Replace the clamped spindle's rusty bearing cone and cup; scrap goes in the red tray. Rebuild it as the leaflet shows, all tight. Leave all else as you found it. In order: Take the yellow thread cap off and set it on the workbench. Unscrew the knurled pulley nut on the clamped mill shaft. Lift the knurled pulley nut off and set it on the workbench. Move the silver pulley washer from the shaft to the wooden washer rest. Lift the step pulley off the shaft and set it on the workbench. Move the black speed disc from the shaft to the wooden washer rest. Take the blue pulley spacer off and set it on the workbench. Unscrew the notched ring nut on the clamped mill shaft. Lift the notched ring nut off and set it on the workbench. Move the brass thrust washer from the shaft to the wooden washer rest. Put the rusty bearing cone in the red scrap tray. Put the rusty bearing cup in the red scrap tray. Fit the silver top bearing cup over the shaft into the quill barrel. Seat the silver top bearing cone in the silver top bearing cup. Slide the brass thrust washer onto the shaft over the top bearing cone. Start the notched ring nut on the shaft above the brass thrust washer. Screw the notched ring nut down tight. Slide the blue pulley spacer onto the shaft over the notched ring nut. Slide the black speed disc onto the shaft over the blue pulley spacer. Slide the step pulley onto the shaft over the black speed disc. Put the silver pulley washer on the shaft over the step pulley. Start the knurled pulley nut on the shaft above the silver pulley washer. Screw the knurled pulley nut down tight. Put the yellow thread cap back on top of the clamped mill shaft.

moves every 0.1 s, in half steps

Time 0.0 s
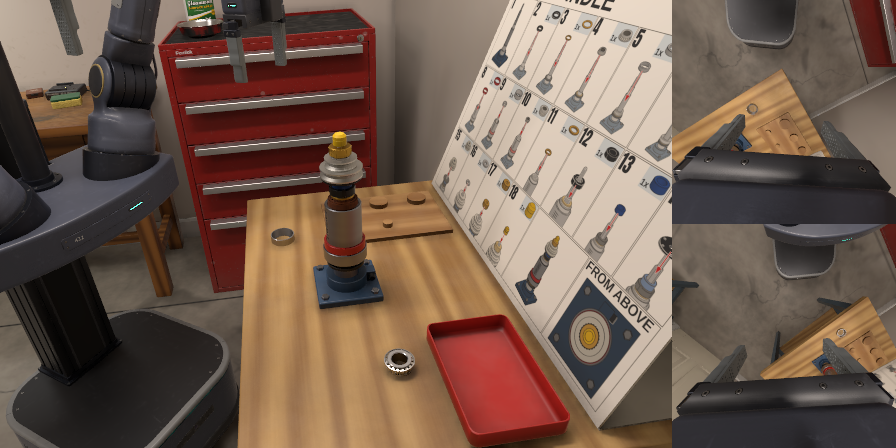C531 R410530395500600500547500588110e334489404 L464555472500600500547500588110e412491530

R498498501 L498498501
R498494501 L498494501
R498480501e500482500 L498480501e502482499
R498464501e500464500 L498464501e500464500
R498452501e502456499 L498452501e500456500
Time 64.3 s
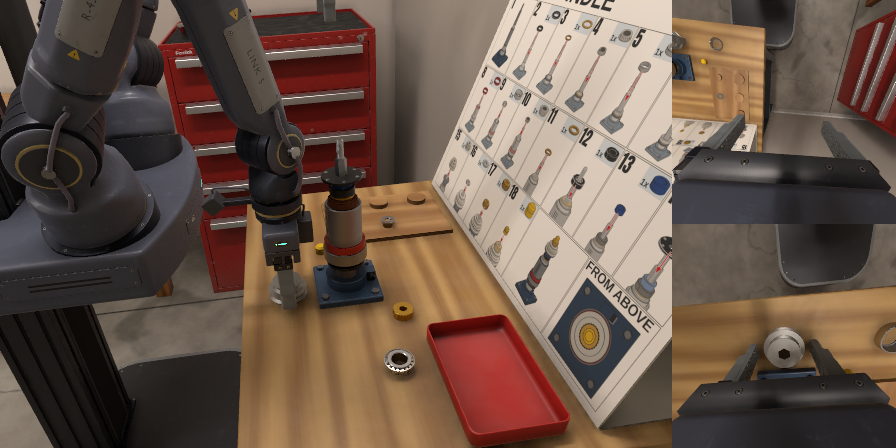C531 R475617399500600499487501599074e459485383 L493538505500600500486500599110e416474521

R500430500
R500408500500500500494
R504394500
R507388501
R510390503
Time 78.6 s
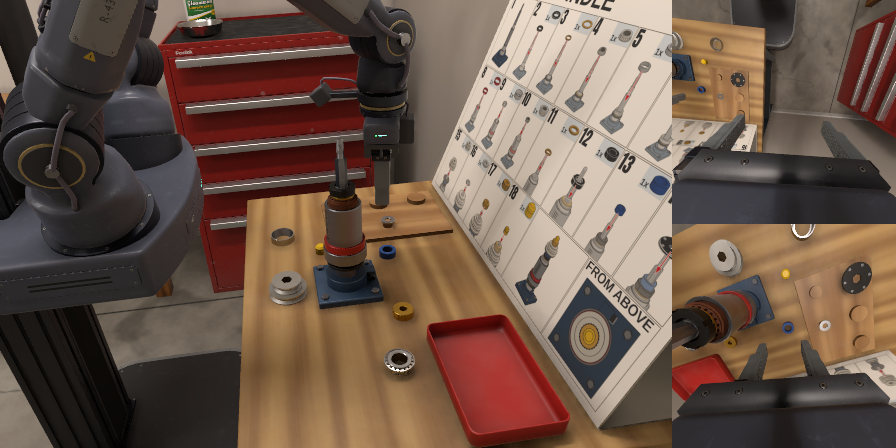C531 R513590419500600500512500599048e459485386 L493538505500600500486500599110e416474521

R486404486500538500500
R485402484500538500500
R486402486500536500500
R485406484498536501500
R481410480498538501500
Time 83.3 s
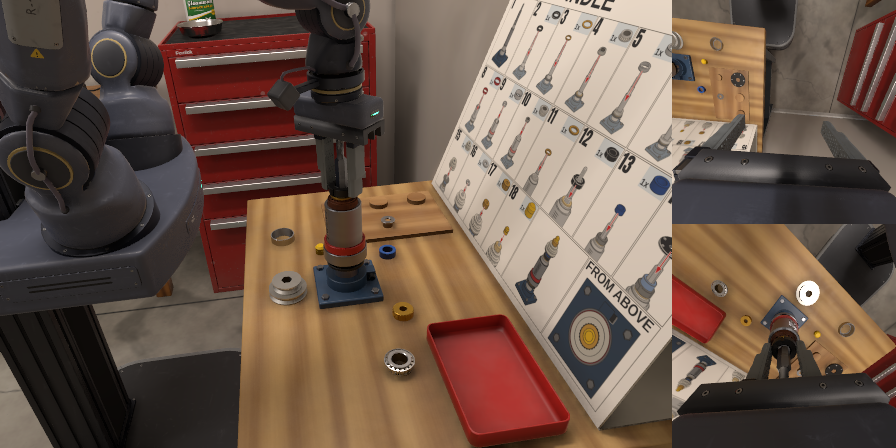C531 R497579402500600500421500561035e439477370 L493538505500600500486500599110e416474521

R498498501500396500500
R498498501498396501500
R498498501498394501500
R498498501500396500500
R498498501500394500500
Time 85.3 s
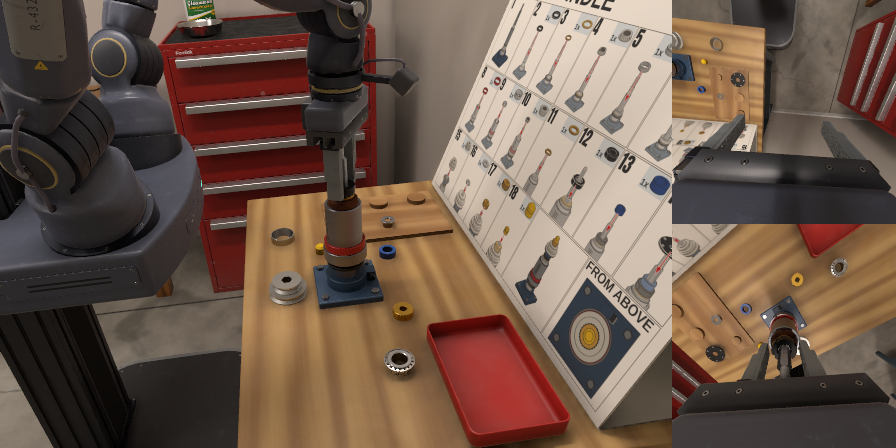C531 R497578402500600500457500410043e441480364 L493538505500600500486500599110e416474521

R498498501500612500500
R497498499500610500500
R497498499500614500500
R497498499500614500500
R498500501500610500500
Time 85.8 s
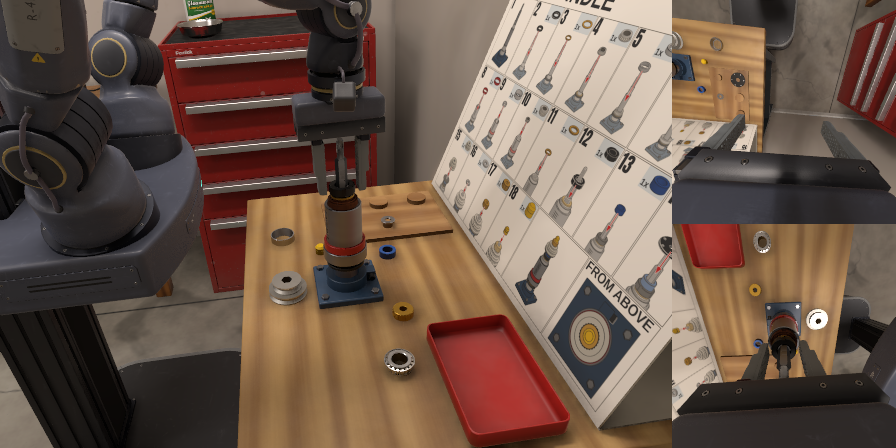C531 R497578402500600500402500482043e440478368 L493538505500600500486500599110e416474521

R498500501500610500500
R498498501500610500500
R498498501500614500500
R498498501498612501500
R498498501500612500500
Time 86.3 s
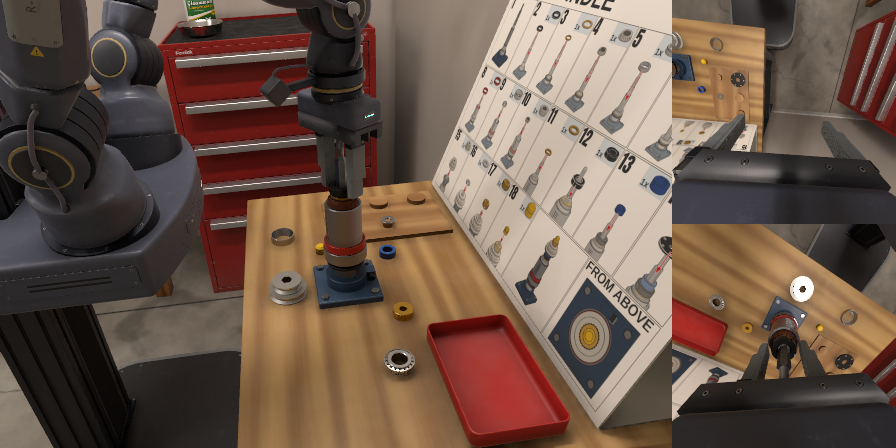C531 R497578402500600500443500582043e439477372 L493538505500600500486500599110e416474521

R498500501500612500500
R499500498500614500500
R499498498500612500500
R497498499500612500500
R498498501500612500500
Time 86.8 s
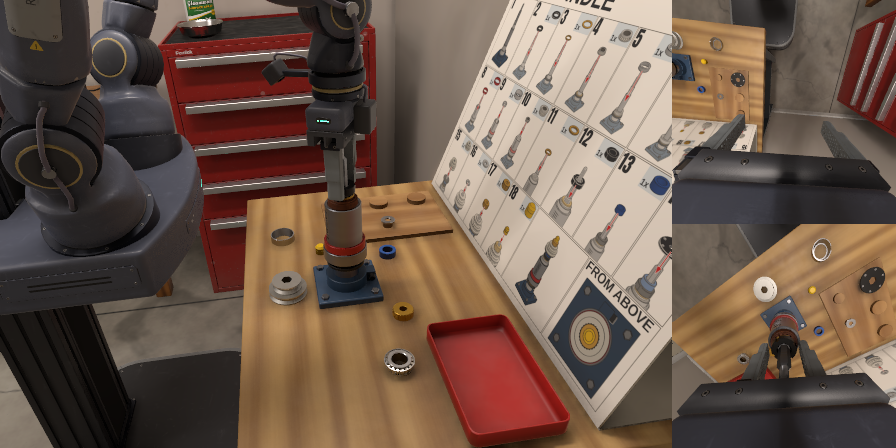C531 R498578402500600500532500595043e439475375 L493538505500600500486500599110e416474521

R498498501500612500500
R498498501499614498500
R497500499499614498500
R497500499500610500500e501500508
R498500501500610500500
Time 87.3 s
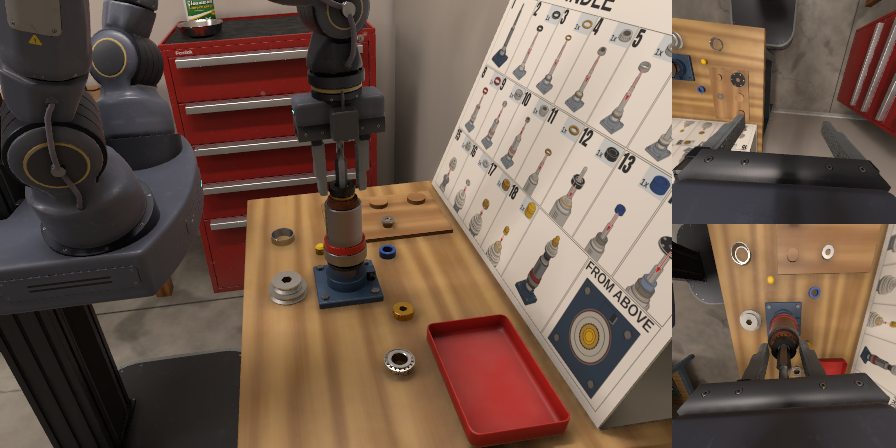C531 R497578402500600500600500510043e438474379 L493538505500600500486500599110e416474521

R498498501500614500500
R498498501500602500500
R497498499500566500500
hold
hold
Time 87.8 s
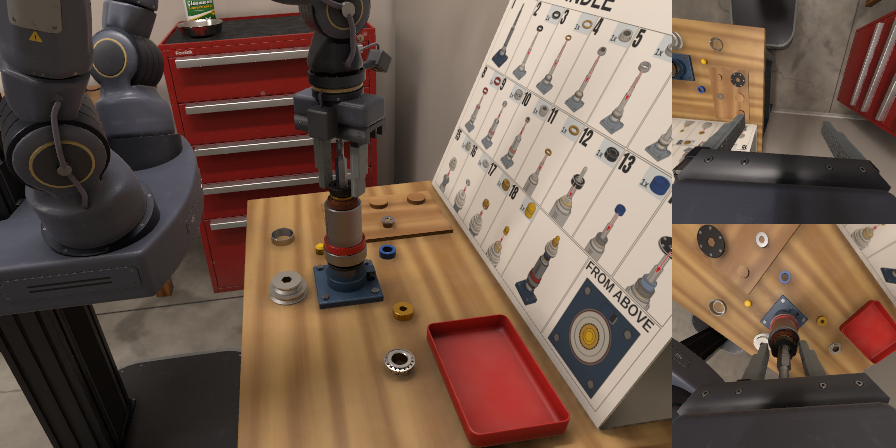C531 R497578402500600500581500442043e437474381 L493538505500600500486500599110e416474521

R498500501500500500460
R498500501500500500460
R500498500499500498460
hold
R497498499500500500461
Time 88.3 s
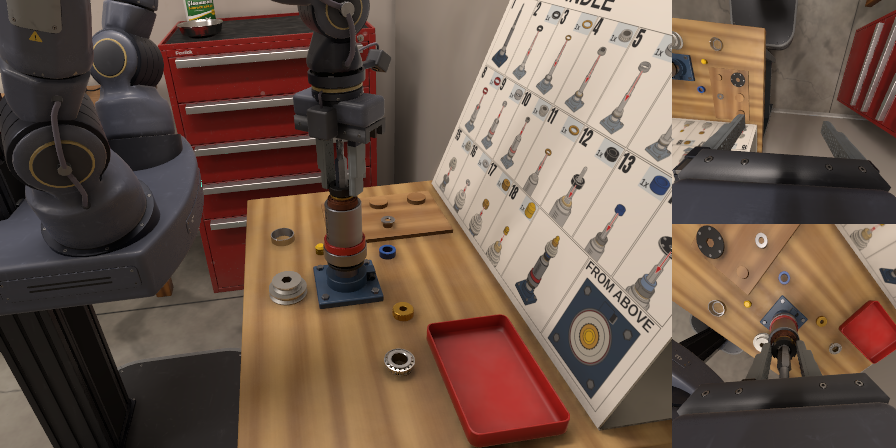C531 R498578402500600500581500442035e437474381 L493538505500600500486500599110e416474521

hold
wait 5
R497498499500454500500
R497498499500406500500
R497498499500386500500
R497498499500390500500
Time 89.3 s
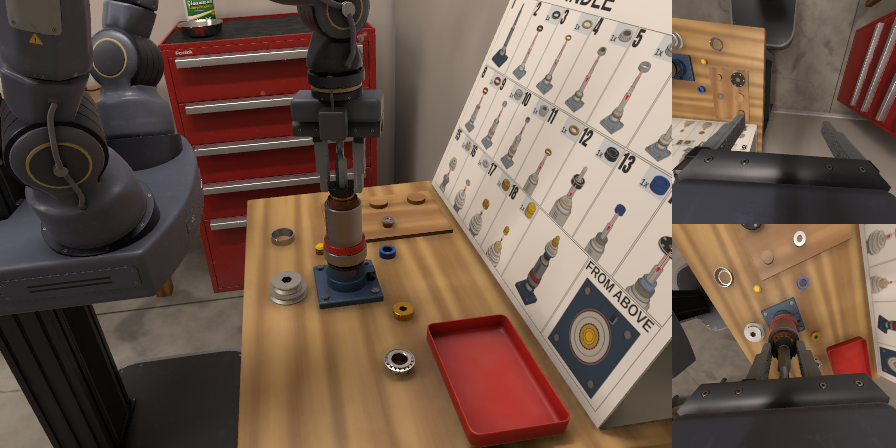C531 R497578402500600500600500493035e438474379 L493538505500600500486500599110e416474521

R497498499500390500500
R499498498500386500500
R499498498500386500500
R499498498500388500500
R499498498498388501500
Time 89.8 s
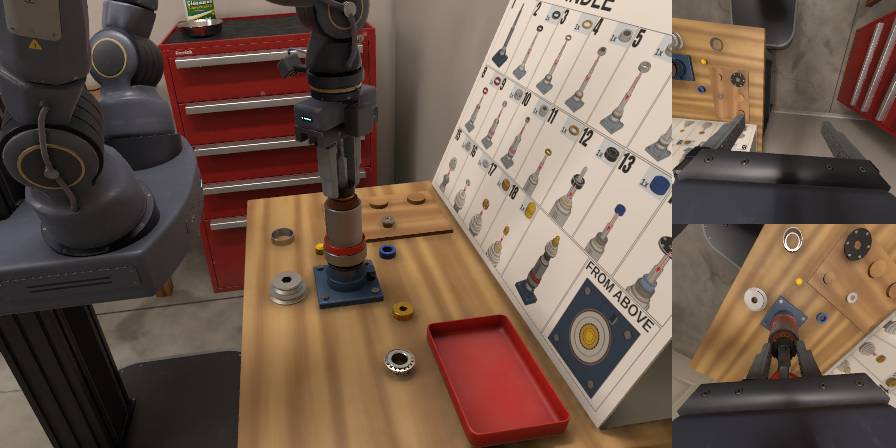C531 R497578402500600500556500583035e438475375 L493538505500600500486500599110e416474521

R500498500498390501500
R500498500500386500500
R500498500500388500500
R500498500500390500500
R500498500500388500500
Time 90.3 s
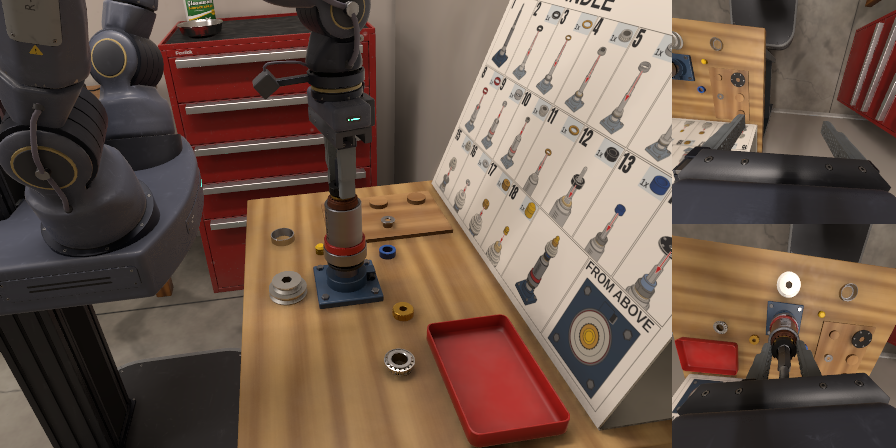C531 R497578402500600500457500590035e439476372 L493538505500600500486500599110e416474521

R500498500500388500500
R500498500500388500500
R501498502500388500500
R499498503500388500500
R499498503500390500500
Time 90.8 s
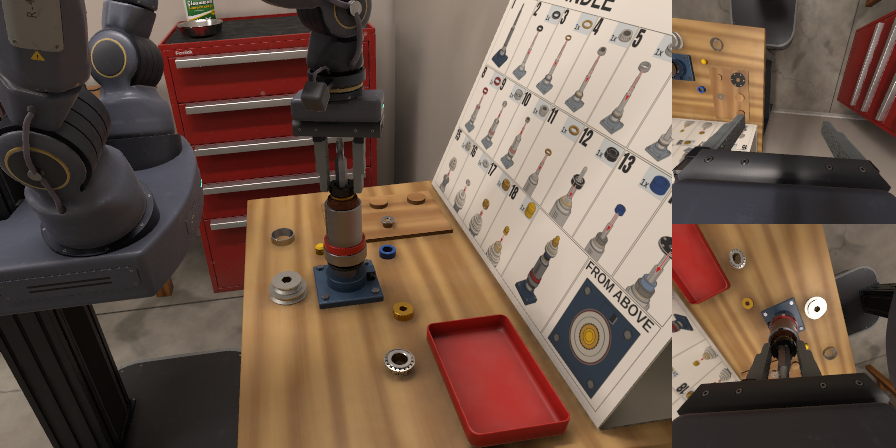C531 R497578402500600500402500519035e440478369 L493538505500600500486500599110e416474521

R499498503500388500500
R499498503500388500500
R498498501500386500500
R498498501500386500500e507510480
R498498501500388500500
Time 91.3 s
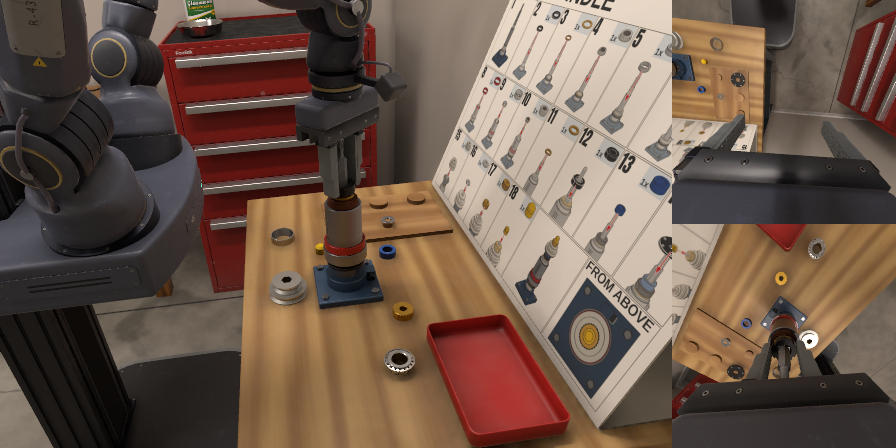C531 R498578402500600500435500424035e441480365 L493538505500600500486500599110e416474521

R496498501500390500500
R496498501500394500510
R496498501500432500508
R498498501500476500500
hold
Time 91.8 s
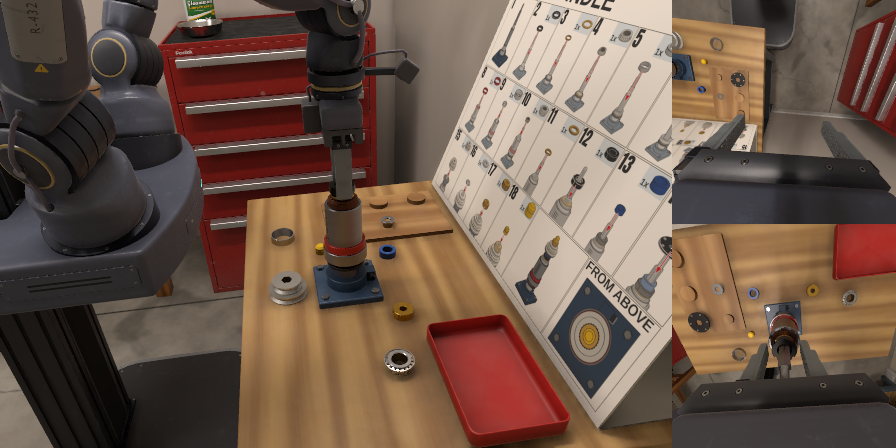C531 R497578402500600500510500401045e441481362 L493538505500600500486500599110e416474521

R497500499500508500500
R497500499500548500500
R498498501500590500500
R498498501500608500500
R498498501500610500500
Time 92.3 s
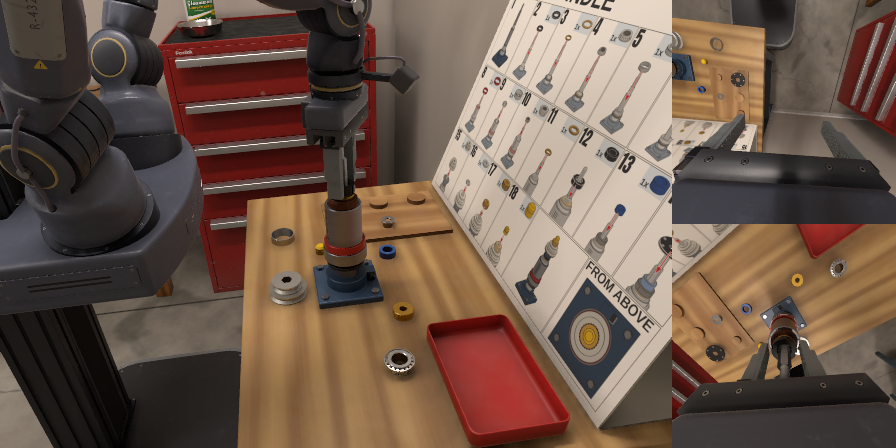C531 R497578402500600500458500409043e441480364 L493538505500600500486500599110e416474521

R498498501500612500500
R498498501499610498500
R497498499499612498500
R497498499500614500500
R498500501500610500500
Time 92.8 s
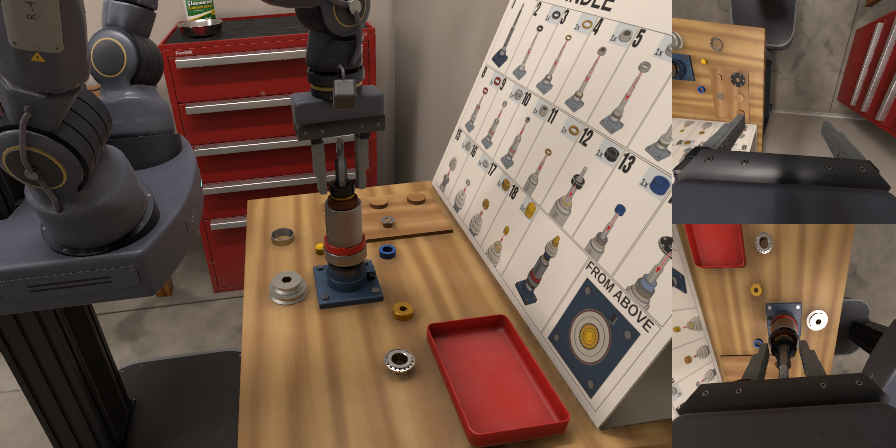C531 R497578402500600500402500481043e440478368 L493538505500600500486500599110e416474521

R498500501500614500500
R498498501500612500500
R498498501500612500500
R497498499500614500500
R497498499500614500500
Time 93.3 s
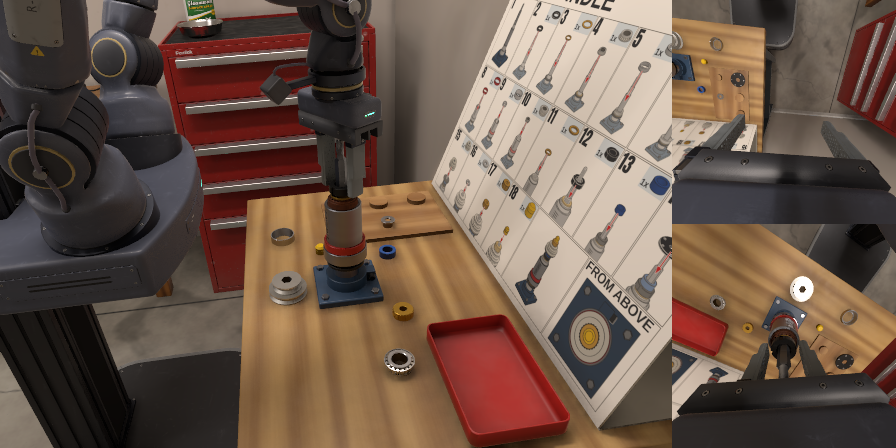C531 R497578402500600500443500582043e439476372 L493538505500600500486500599110e416474521

R498500501500610500500
R500500500499610498500
R498498501499612498500
R498498501500610500500
R497498499500612500500
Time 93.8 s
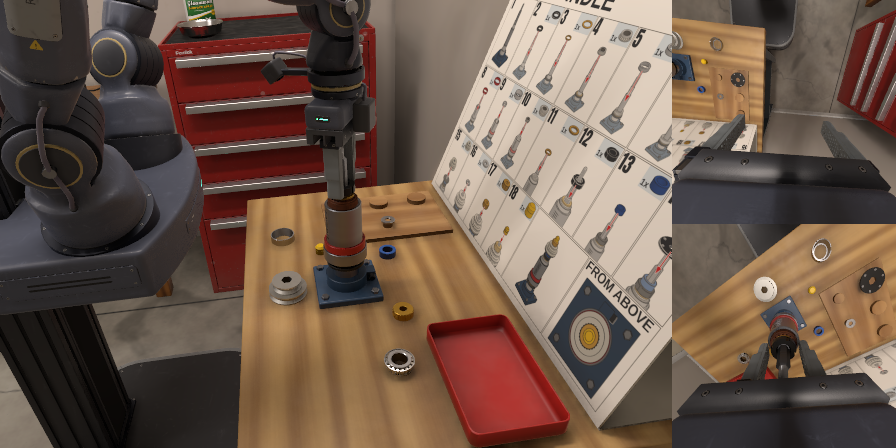C531 R497578402500600500532500595043e438475375 L493538505500600500486500599110e416474521

R497500499500612500500
R497498499500614500500
R498498501500614500500e499500507
R498498501499614498500
R497500499499612498500
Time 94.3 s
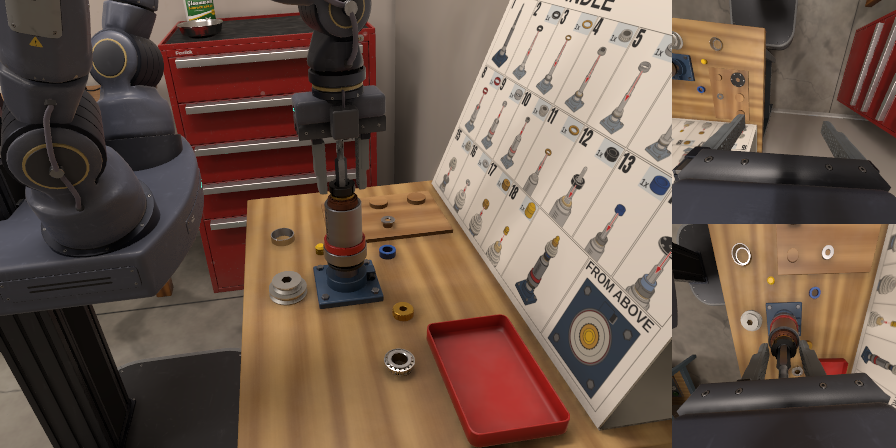C531 R497578402500600500600500508043e438474378 L493538505500600500486500599110e416474521

R498498501500610500500
R498500501500606500500
R500500500499564498500
R497498499499526498500
R497498499500504500500
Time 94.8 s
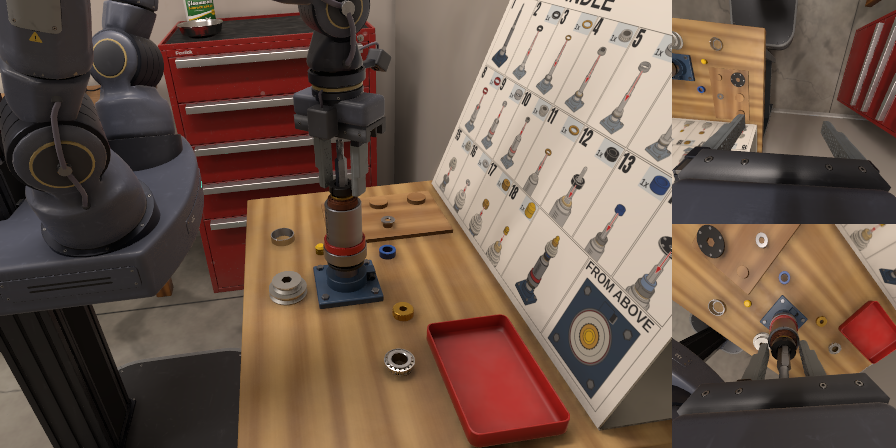C531 R497578402500600499581500442043e437474381 L493538505500600500486500599110e416474521

R498498501500500500460
R498500501500498500460
R498498501500498500460
hold
R498498501500500500465
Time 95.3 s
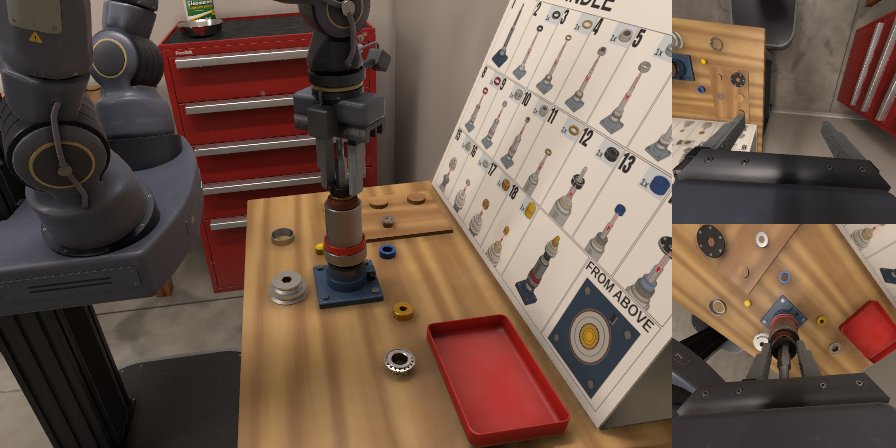C531 R497578402500600500581500442035e437474381 L493538505500600500486500599110e416474521

hold
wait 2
R498498501502454499500
R498498501500408500500
R498498501500388500500
R498498501500388500500
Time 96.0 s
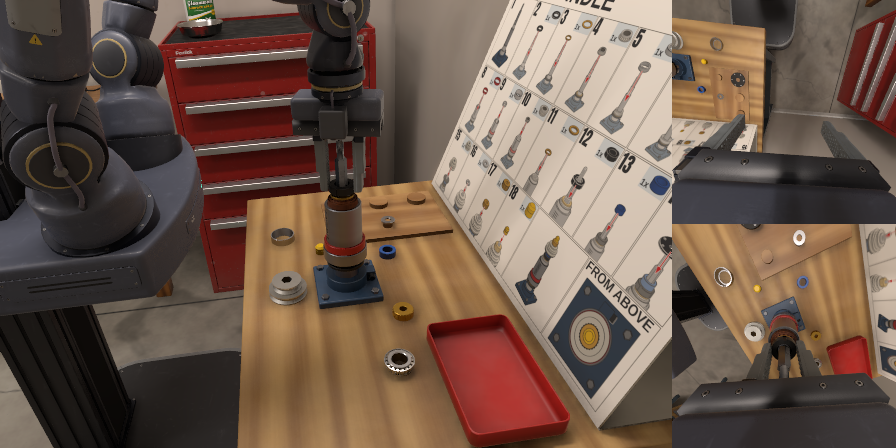C531 R497578402500600499598500482034e438474379 L493538505500600500486500599110e416474521

R498498501500388500500
R498498501500386500500
R498498501501388502500
R498498501501388502500
R498498501500390500500
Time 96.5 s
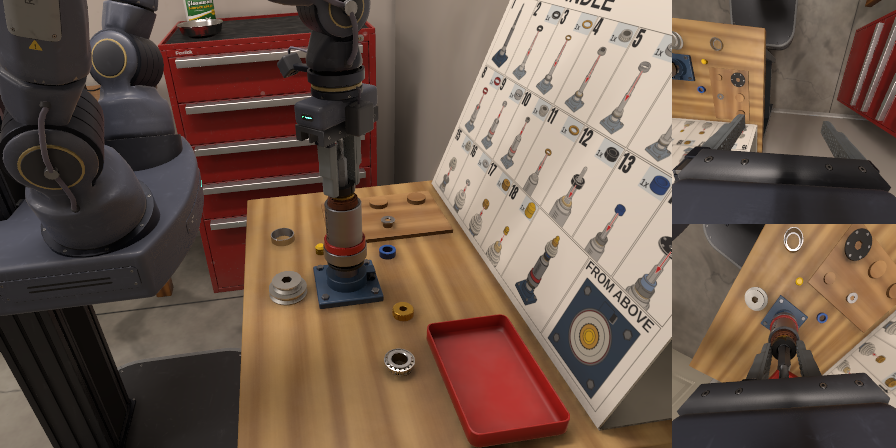C531 R497578402500600500556500583034e438475375 L493538505500600500486500599110e416474521

R500498500500390500500
R500498500500388500500
R500498500500386500500
R498498501500390500500
R498498501500388500500
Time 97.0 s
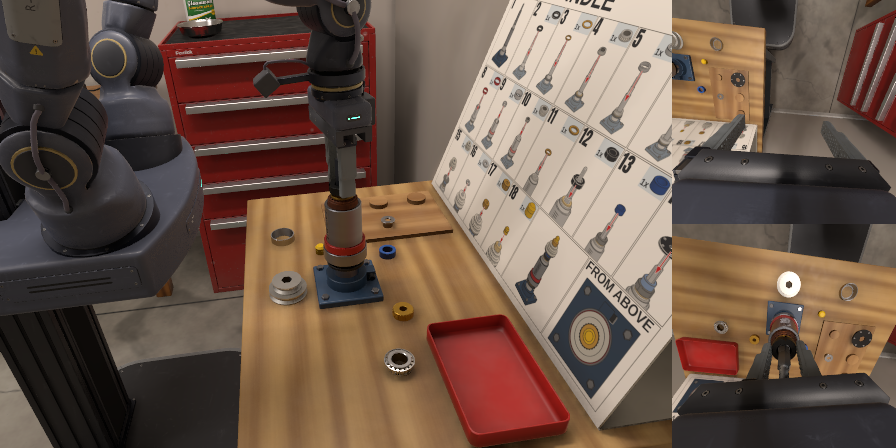C531 R497578402500600500458500591034e439477372 L493538505500600500486500599110e416474521

R498498501500388500500
R498498501500386500500
R498498501500388500500
R498498501500388500500
R498498501500386500500
